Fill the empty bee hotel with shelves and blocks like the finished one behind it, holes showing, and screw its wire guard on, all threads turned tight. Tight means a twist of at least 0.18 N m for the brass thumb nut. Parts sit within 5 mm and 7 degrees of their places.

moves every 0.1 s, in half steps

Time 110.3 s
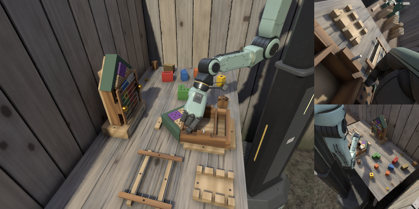C537 R521639395467594510470500405028t520523648i520589649m508553581r487550573e619584462

Rm500500507r500499506
Ri499502501m500500506r500499505
Rm500500504r500499503
hold
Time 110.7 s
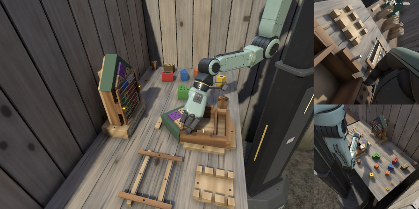C537 R521639395467594510470500404029t520523648i519591650m508553588r487549579e619584462

R498500499
R498488499i500500501m500500501
R499472502t500498500i500502500
R501466518498498499500t500497500i501500499
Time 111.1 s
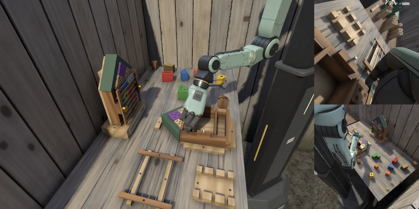C537 R520635395467594510471500404031t520523648i519592651m508553590r487548579e619584462

R503472540500498497500
R506482569499498494500i500499500
R508490596498498493500
R510494614499502492500
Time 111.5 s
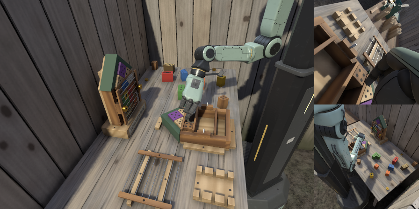C537 R522631412471595508472499404033t520521648i519592650m508553590r487548579e623584464

R508496623499504492500
R508498626499508492500
R510500627500512490500
R510502627500516490500
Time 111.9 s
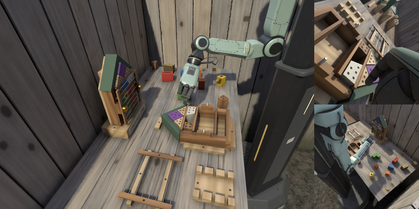C537 R524631436477597507467499406032t520521648i519592650m508553590r487548579e628585466

R508502626499518492500
R508502626499522492500
R509502629498526489500
R509502629498530489500
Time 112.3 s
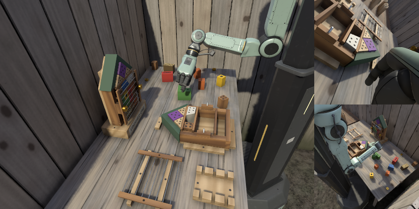C537 R526631468485599507450499413033t520520648i519592650m508553590r487548579e627585465

R507502628499534492500
R508504626499538492500
R510504627496542492500
R509504629496544492500
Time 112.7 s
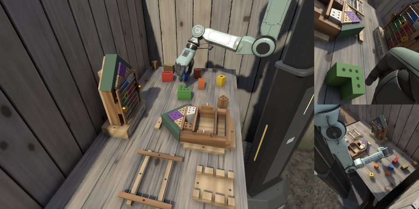C537 R528632495493600506427499431033t520520648i519592650m508553590r487548579e622584468

R509506629496548492500
R509506629495552494500
R508506626495554494500
R509508612496550495500
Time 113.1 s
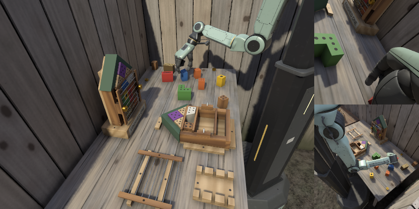C537 R530633522499600502407500463033t520520648i519592650m508553590r487548579e617584475

R506510592497542498500
R503514562498530499500
R503516537501518498500
R501512516501510498500
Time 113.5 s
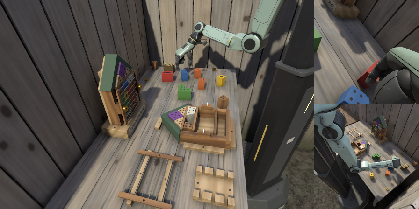C537 R531636534500600500402500482033t520520648i519592650m508553590r487548579e615583479

hold
hold
R500500500
hold
R502506501
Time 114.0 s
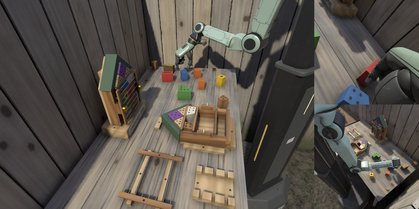C537 R531636534500600500401500483033t520520648i519592650m508553590r487548579e615583479

R503514500
R503522500
R502524501
R499522502
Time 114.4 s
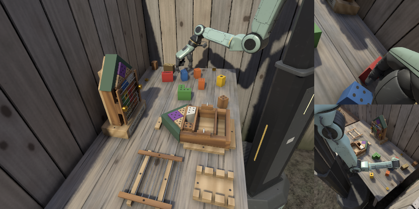C537 R531640534500600500401500483033t520520648i519592650m508553590r487548579e615583479

R500518500
R500510500
hold
hold
Rt500501501i500498500
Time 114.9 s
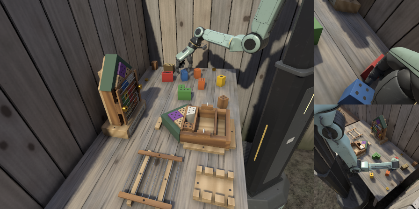C537 R531643534500600500401500483033t520520648i519592650m508553590r487548579e615583479

Rt500505501i500494500
Rt500505500
Rt500506500i500494500
Rt500505500i501494500
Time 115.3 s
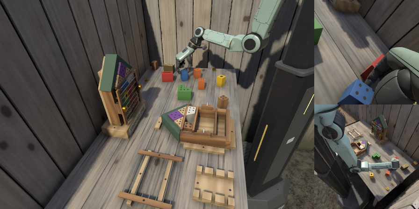C537 R531643534500600500401500483025t520525649i520586650m508553590r487548579e615583479

Rt500504500i501494500
Rt500505500i501494500
Rt500504499i500495499
Rt501514496i502486496m500500497r500500498
Rt502524493i503478493m500499496r500500496
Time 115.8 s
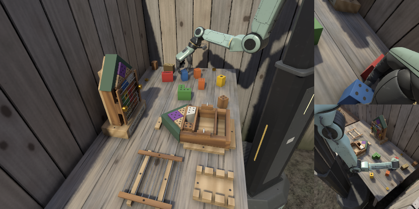C537 R531643534500600500401500483019t520528649i520581650m508553588r487548578e615583479

Rt502526492i504475492
Rt502526493m500500496r500500496
Ri504475492m500500496r500500497
Rm500500496r500500497
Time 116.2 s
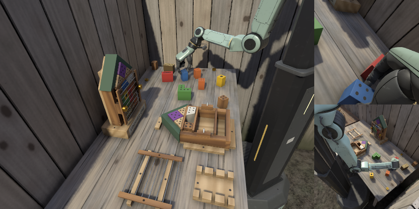C537 R531643534500600500401500483018t520529648i521581650m508552583r487548574e615583479

Rm500500496r500501497
R500498500
R498484499m500500496r500501497
R499466494
